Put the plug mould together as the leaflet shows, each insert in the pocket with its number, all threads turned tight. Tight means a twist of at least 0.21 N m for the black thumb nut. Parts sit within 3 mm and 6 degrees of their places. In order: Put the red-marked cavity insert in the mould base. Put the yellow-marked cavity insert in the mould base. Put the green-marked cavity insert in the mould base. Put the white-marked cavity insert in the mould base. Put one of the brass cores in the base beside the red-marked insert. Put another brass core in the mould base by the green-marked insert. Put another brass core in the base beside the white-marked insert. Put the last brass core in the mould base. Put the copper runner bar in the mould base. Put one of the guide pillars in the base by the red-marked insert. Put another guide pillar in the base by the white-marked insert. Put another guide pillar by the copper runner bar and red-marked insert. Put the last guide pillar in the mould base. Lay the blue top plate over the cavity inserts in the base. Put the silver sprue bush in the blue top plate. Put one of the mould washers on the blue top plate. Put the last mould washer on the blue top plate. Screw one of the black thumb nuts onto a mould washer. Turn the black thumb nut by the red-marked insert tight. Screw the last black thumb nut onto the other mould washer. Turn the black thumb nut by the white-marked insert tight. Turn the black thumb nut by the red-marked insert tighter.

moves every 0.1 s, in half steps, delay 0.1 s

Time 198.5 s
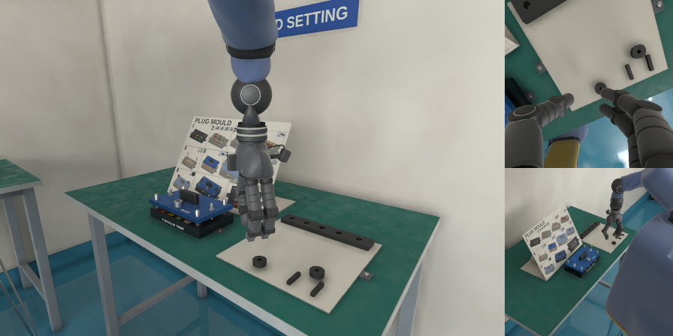C515 R501569388500600500535500406041t500464676i515528678m485528678e482437292

R511506476t500506499i500497499m500498499e493516476
R509504484499498497500t500501500i500501500m500501500
R506504489t500502500i500499500m500499500
R501504494t500500501i500503501m500502501
R499502497500500500500
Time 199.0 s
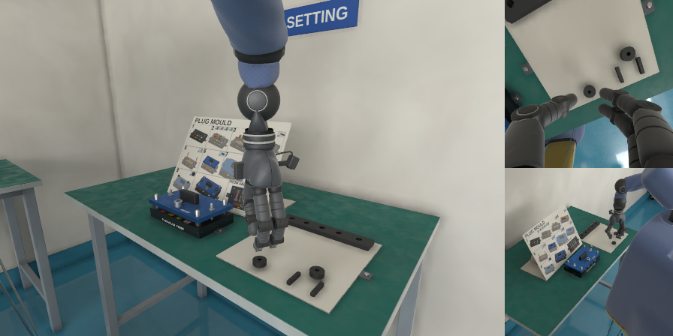C515 R504571384501600500536500407036t500469676i515527677m485528677e481439289

hold
hold
hold
R495510502
R494524503
R496530503
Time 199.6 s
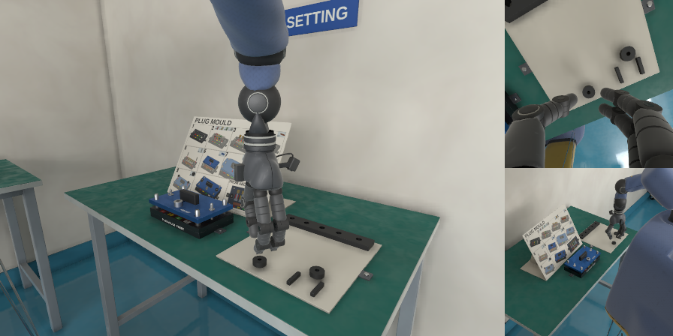C515 R503573384501600500536500407038t500469677i515529678m485529678e482441289

R496528503499500502500
R496526500
R496522500e503526504
R497516501e501530498
R497512501e499530493
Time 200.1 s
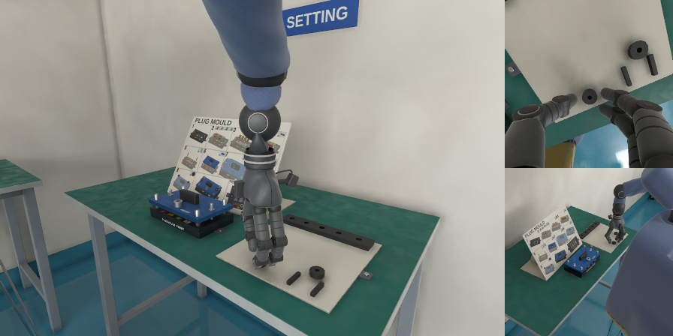C515 R503580384500600500536500407038t500469677i515529678m485529678e483444291

R497506501
R497506501
hold
hold
R498496499t500505500i500496500m500496500
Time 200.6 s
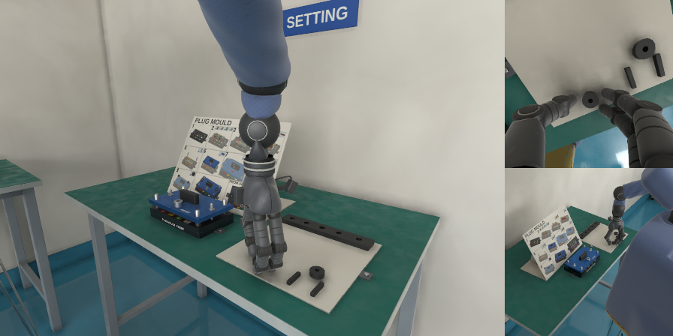C515 R503583384500600500536500407038t500469677i515529678m485529678e483448291

Ri500495500m500495500
Rt500506500i500495500
Rt500506500i500495500m500495500
Rt500506500i500495500m500495500
Rt500506500i500495500m500495500
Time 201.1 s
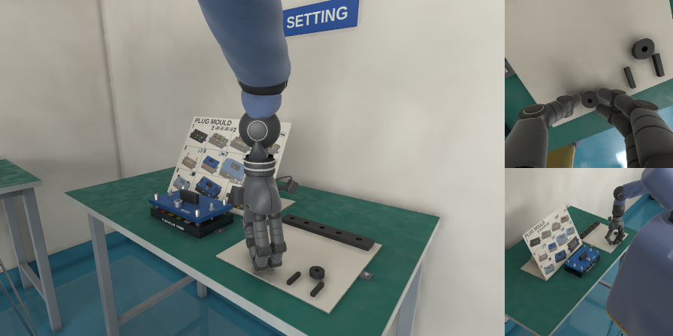C515 R503583384500600500536500407022t500477677i515522678m485522678e483448290

Rt500506500i500495500m500495500
Rt500502500i500499500m500499500
Rt500504498i500497499m500497499
Rt500507497i500495498m500495498
Rt500508496i500493497m500494497
Rm500494498
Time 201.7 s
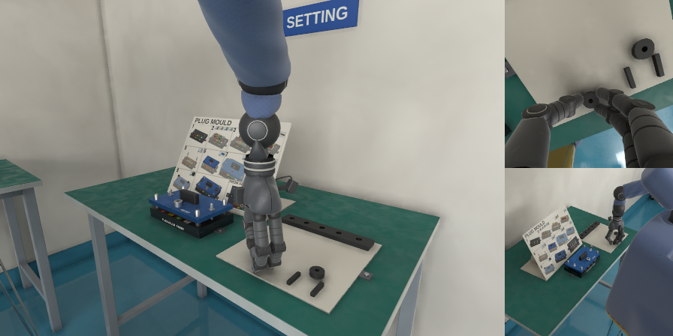C515 R503583384500600500536500407018t500480677i515521678m485521678e483448290

Rt500508497i500493498m500493498
hold
hold
R496484503
R492470507501496498500
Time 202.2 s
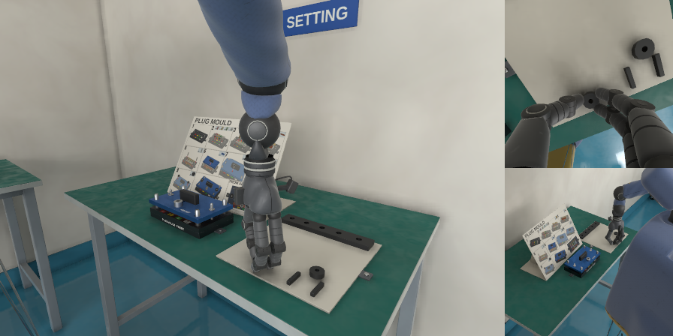C515 R503583384500600500536500407017t500480676i515520678m485520678e483448290

R478460524501488498500
R461458543498478499500
R446456562497470501500
R435458574499462502500e519476561
R432462579500460500500e520476568
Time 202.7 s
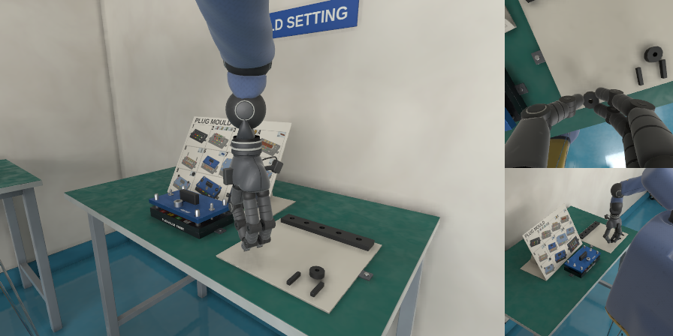C515 R496574393501600500550500413017t500480676i515520678m485520678e484444295

R430466578500460500500e519480570
R428468579502458501500e516482575
R428470579501458503500
R428470582499458502500
R429474580500458500500
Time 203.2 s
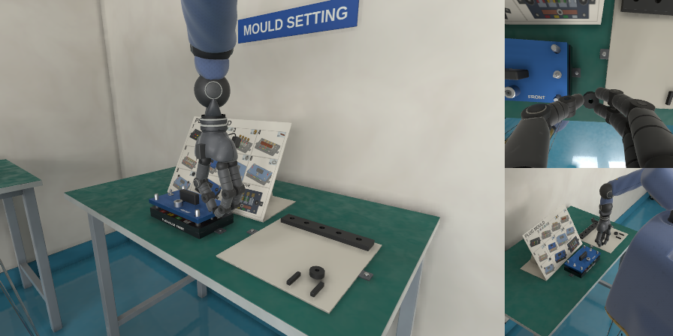C515 R478565413501600500579500438017t500480676i515520678m485520678e490437316

R429476580502458501500e508482586
R427476581502458501500
R427476581500458500500
R428478579500458500500
R427478581501458503500e494486595
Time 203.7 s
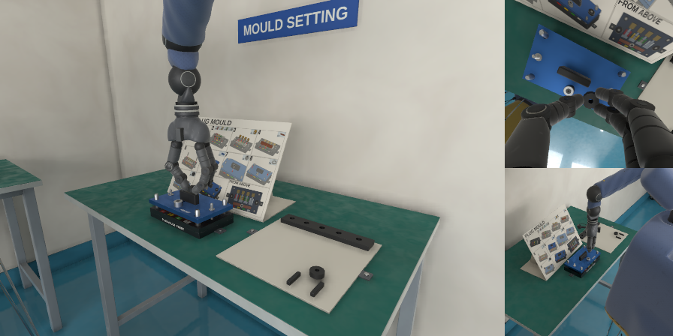C515 R459559435501600500596499474017t500480676i515520678m485520678e492432342

R430480578501460503500e491486593
R435484574502462501500e489490587
R443490563502468501500
R457496545500476500500
R471500528500484500500
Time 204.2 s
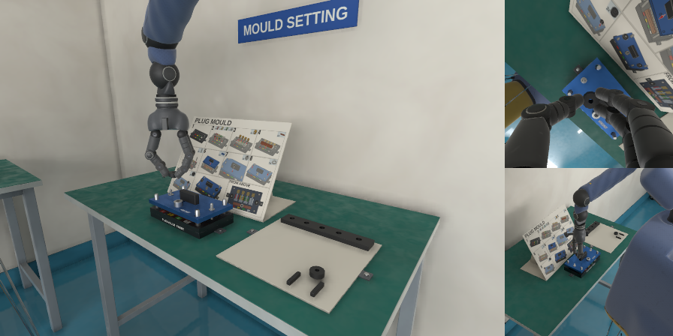C515 R442555455500600500600500509017t500480676i515520678m485520678e489428368

R486500513
hold
hold
hold
R496510500
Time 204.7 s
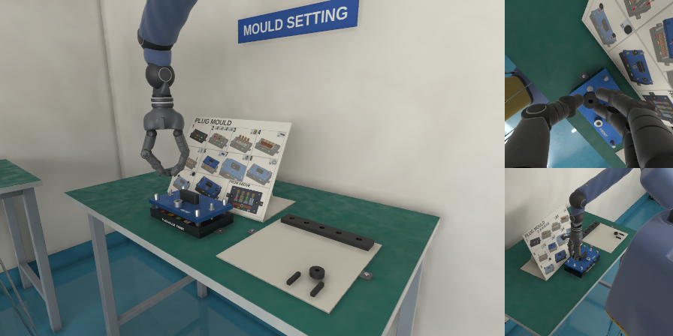C515 R439556458500600500599500516017t500480676i515520678m485520678e488428373

R496524500501500498500
R496530500
R497530501499500497500
R497526501
R497524501
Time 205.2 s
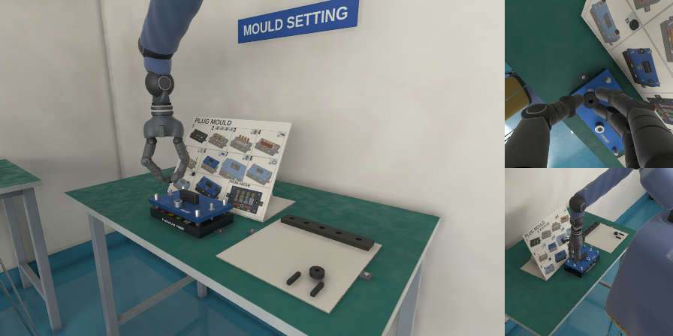C515 R438562458501600500599499516017t500480676i515520678m485520678e488432374

R497520501
R496516500
R497510501
R497508501
R497508501
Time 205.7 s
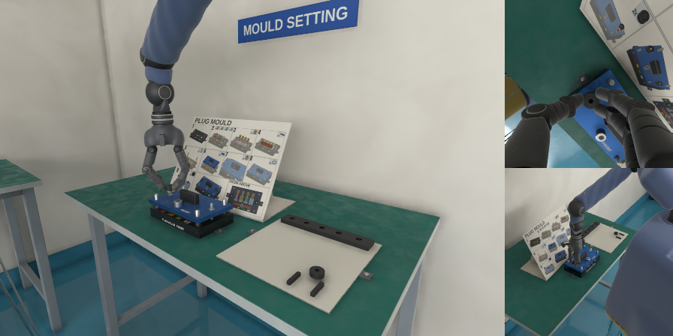C515 R438567458501600500599499516017t500480676i515520678m485520678e489436376

R497506501
hold
R497500501
hold
hold
R496498503500540500500e501506498
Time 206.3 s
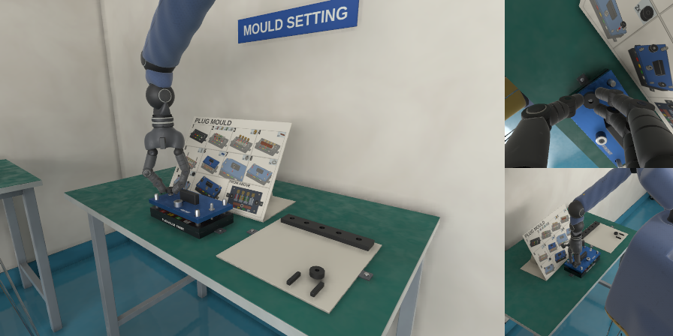C515 R438569458501600500599499516017t500480676i515520678m485520678e489438376

R496498503500582500500
R498498504500600500500
R498498504500600500500
R498498504500600500500e502522496
R500498504500598500500
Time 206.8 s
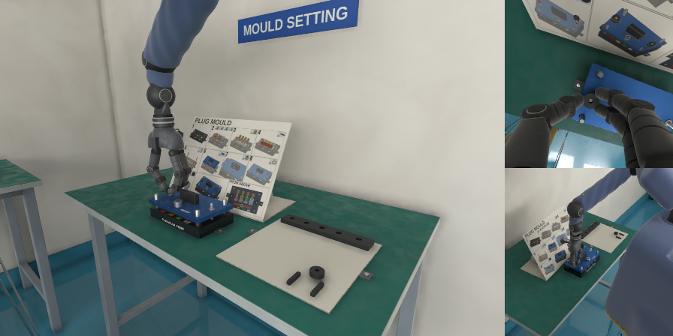C515 R439569459501600499588499452017t500480676i515520678m485520678e489442375

R500498504500600500500
R501498503500600500500
R501498503498598499500e504520493
R502498501498598499500
R502498501500598500500
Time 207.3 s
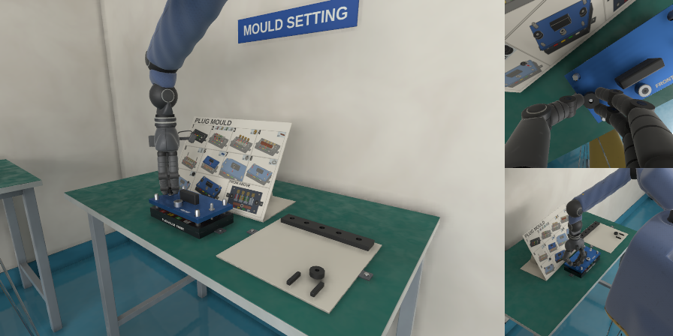C515 R439569459500600498515498401017t500480676i515520678m485520678e490447374

R501498498500600500500e503524481
R501498498500600500500
R501498498498600499500
R501498498498598499500e505520487
R499498497500598500500
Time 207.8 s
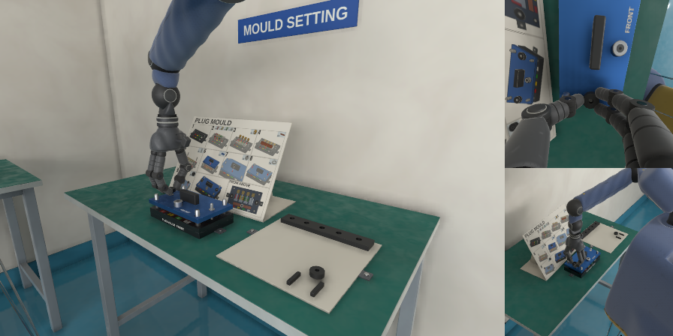C515 R440569459498600499430498428017t500480676i515520678m485520678e491453371

R499500497501594498500
R499498497498594499500
R499498497498592499500
R497498496500594500500
R497498496500594500500t500507498m500492497
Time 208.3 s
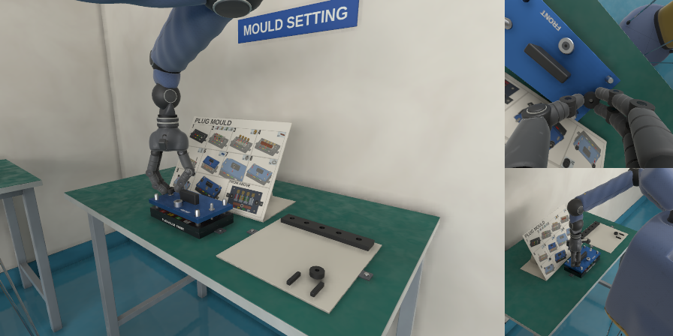C515 R440569458498600500400498509017t500480676i515520678m485520678e492459367

R497498496500594500500
R495498497498594499500
R495498497498590499500e501450512
R494498499498588499500e499418518
R494498499500588500500
